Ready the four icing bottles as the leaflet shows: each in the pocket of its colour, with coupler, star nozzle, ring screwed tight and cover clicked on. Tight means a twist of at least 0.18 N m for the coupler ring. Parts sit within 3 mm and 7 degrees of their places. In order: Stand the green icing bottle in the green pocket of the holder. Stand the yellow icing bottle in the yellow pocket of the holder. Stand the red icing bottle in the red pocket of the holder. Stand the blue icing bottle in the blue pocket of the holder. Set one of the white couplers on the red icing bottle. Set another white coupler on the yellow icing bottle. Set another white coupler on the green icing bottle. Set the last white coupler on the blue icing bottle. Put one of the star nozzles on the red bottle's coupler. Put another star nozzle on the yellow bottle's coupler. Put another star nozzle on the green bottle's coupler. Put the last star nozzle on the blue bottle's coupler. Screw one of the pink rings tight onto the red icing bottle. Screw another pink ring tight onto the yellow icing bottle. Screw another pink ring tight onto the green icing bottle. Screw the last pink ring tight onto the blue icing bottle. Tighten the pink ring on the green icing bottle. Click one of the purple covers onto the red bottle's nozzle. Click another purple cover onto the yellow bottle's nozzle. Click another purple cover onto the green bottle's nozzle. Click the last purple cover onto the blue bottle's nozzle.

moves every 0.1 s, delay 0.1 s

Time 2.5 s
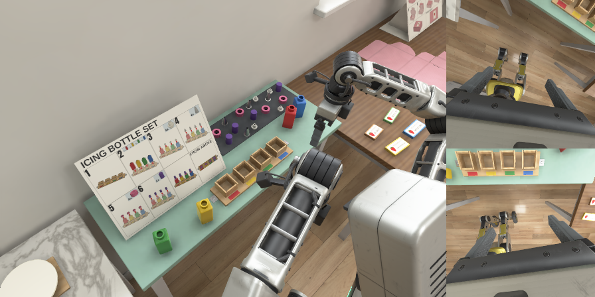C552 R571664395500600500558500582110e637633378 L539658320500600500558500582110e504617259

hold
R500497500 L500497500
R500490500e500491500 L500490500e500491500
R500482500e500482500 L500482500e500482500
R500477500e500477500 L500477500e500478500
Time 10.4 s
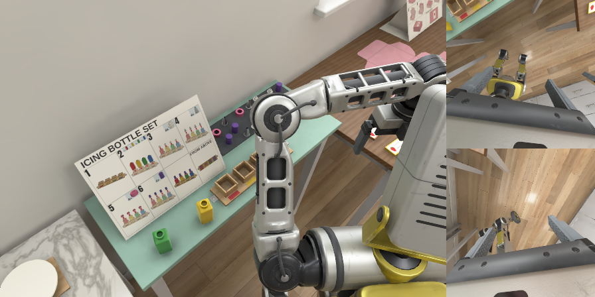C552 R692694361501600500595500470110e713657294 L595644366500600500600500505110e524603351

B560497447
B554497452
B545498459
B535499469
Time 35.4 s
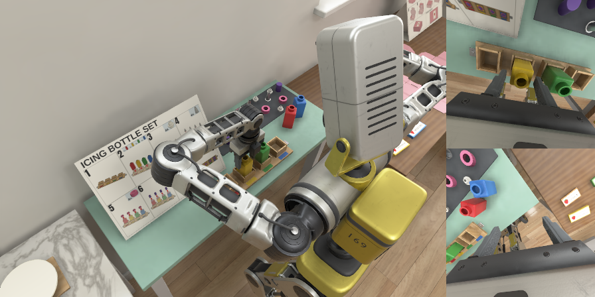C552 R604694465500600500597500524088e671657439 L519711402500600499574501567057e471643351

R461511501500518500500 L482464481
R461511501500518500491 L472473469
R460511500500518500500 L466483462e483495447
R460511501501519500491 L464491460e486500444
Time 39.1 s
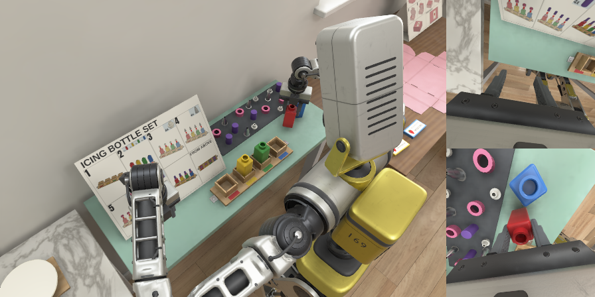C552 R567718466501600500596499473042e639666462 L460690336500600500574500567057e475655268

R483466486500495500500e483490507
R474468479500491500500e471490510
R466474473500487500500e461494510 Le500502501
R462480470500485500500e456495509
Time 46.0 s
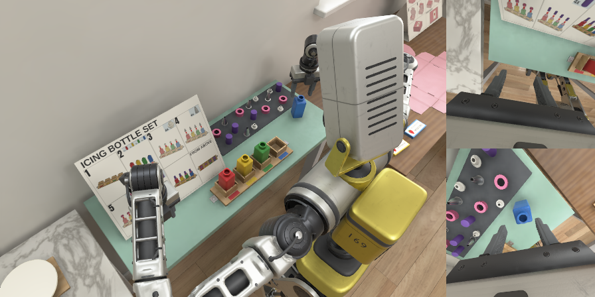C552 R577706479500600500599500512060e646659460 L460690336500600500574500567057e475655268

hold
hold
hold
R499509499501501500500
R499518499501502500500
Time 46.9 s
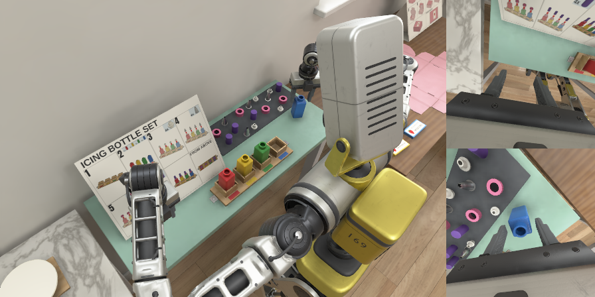C552 R578717480501600500600499509060e647660459 L460690336499600500574500567057e475655268

R500507500
hold
hold
R500500500500500500460
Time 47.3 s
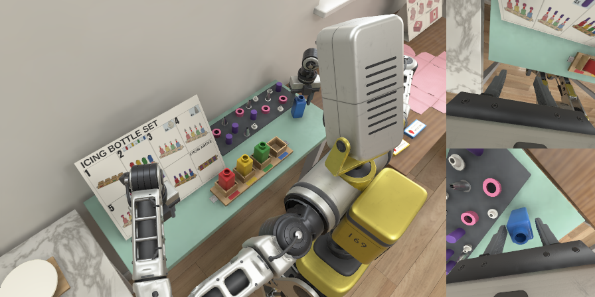C552 R578720480500600501600500509060e647661459 L460691336500600500574500567057e475655268

R500500500500500500460
R500500500500500500460
R500500500500500500490
R500498499500500500490
R500491499500500500490
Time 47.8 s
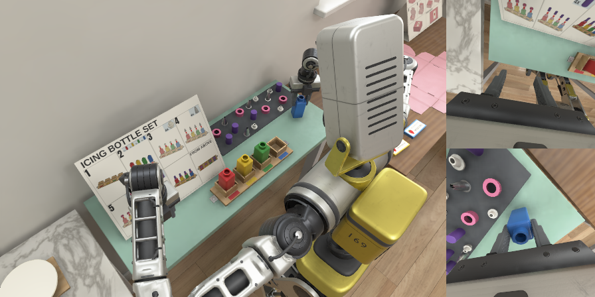C552 R578720480500600501600500509042e647661459 L460691336500600500574500567057e475655268

R498482497500499501500
R492476487500495500500
R485474475500490500500
R479480464500486500500
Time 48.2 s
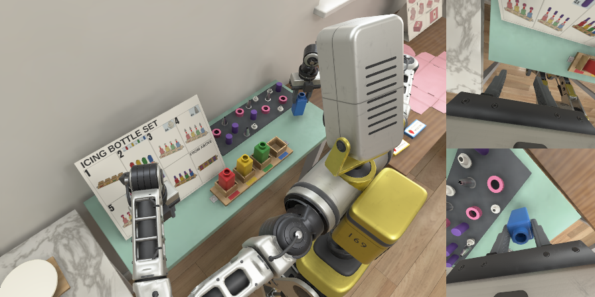C552 R577714478500600500599500512042e647660459 L460690336499600500574500567057e475655268

R476488458499484500500
R475493456499482500500e477496510 Le500501500
R474494455500482500500e472496511
R474494455500482500500e467495510
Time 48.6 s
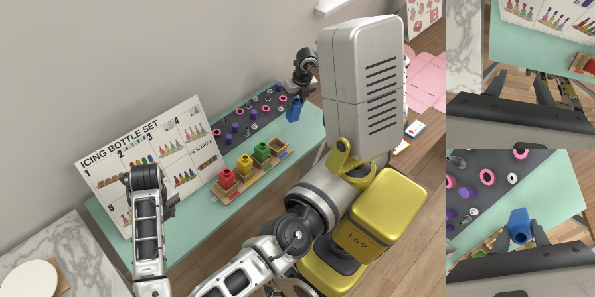C552 R567708461500600500594500535042e639658463 L460690336499600500574500567057e475655268

R475495455499482500500
R476496456499482500500
R477497459500484500500
R482501468500489500500
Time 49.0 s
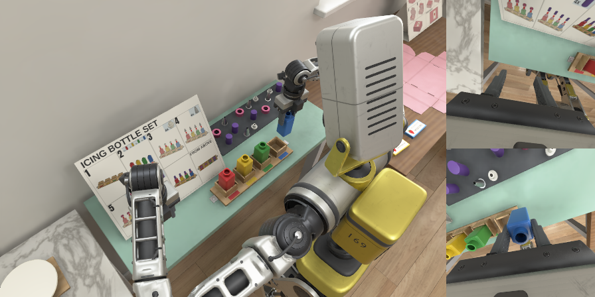C552 R556705441500600500581500559042e623657467 L460691336500600500574500567057e475655268

R488504478
R494504489499498500500
hold
hold
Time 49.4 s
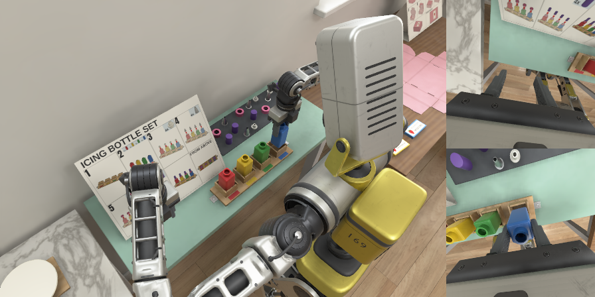C552 R551707431501600500574499567042e612657468 L460691336499600500574500567057e475655268

hold
R499505501
R499512501
R500515501
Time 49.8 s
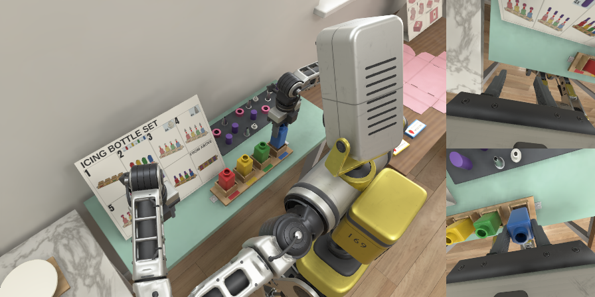C552 R550708431500600500574500567042e612658468 L460691336500600500574500567057e475655268

R500515500
R500514500
R500512500
R500509500
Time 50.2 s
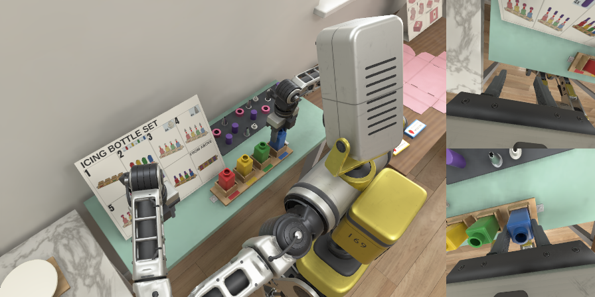C552 R550715431500600500574500567042e612661468 L460691336500600500574500567057e475655268

R500506500
R500503500
R500501500
hold
R500501500500501500500
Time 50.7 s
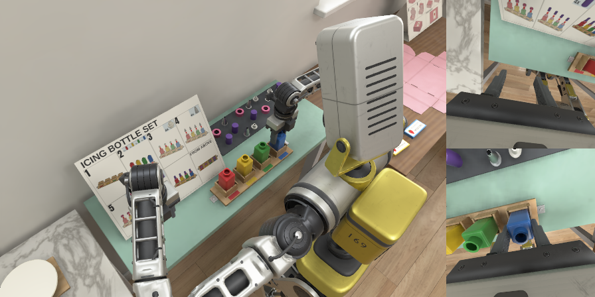C552 R550717431500600500574500567042e613662467 L460690336499600500574500567057e475655268

hold
hold
R500500500
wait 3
R500500500500500500515
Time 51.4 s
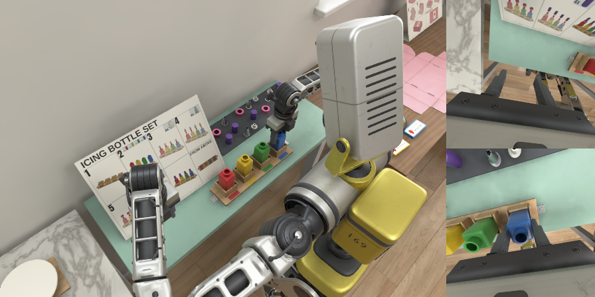C552 R550717431500600500574500567042e613662467 L460691336500600500574500567057e475655268

hold
hold
R500494500
R500485500
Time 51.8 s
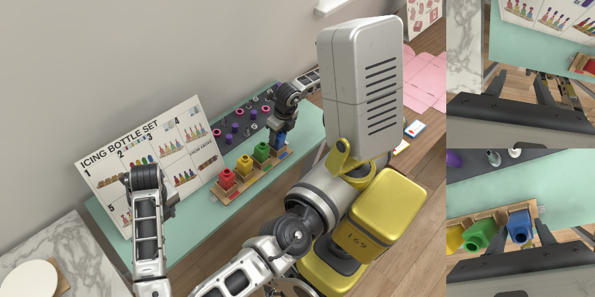C552 R550717431500600500574500567057e613662467 L460691336500600500574500567057e475655268

R498474504
R495467509500500500491
R487481520
R478503532500500500490
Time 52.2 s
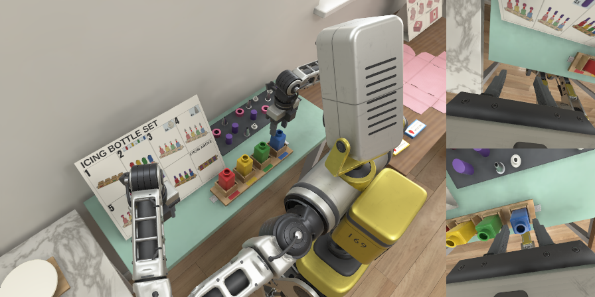C552 R549706434500600500574500567048e613658468 L460690336499600500574500567057e475655268

R475518539
R475523539500500500492
R476524537
R477525535
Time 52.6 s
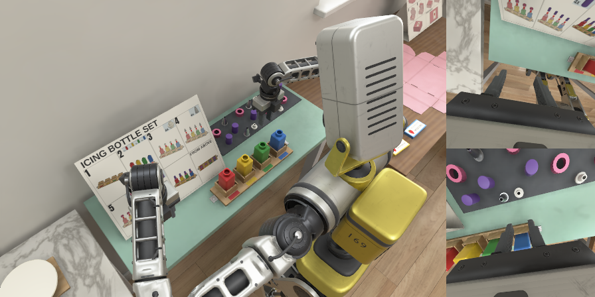C552 R538713450500600499575500567031e609661467 L460690336499600500574500567057e475655268

R482524527
R490522517
R495514508
hold
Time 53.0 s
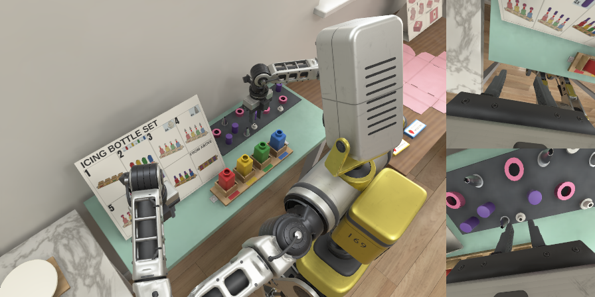C552 R532722460500600499575500567031e603665467 L460691336499600500574500567057e475655268

hold
hold
R500507500e499499500
R501513499
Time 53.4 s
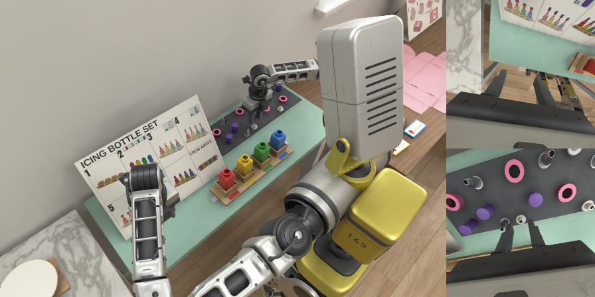C552 R531723460500600500574500567031e603665467 L460691336500600500574500567057e475655268

R501515499
R501515500
R501513500
R500509500501500500500
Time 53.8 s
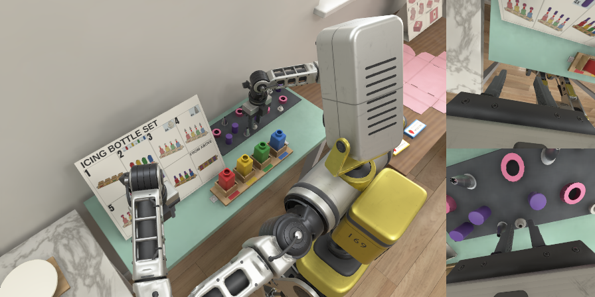C552 R532729460500600500575500567031e603667467 L460691336500600500574500567057e475655268

R500505500
hold
hold
R500500500500500500469
